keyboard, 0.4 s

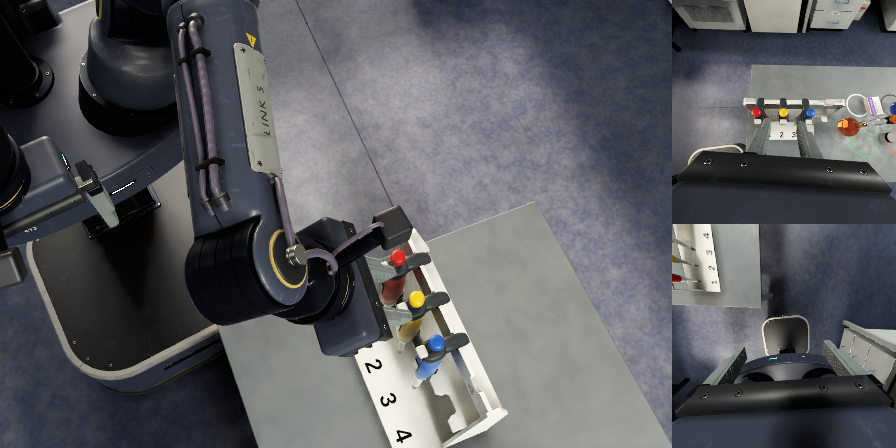R -270 623 250, 0 100 0, -87 0 -48, 110. L 53 674 214, 53 83 18, 30 2 -95, 36. Camera 1003, 0 92 40, 100 0 0

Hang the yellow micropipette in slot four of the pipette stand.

L> f1 s6 q3 l1
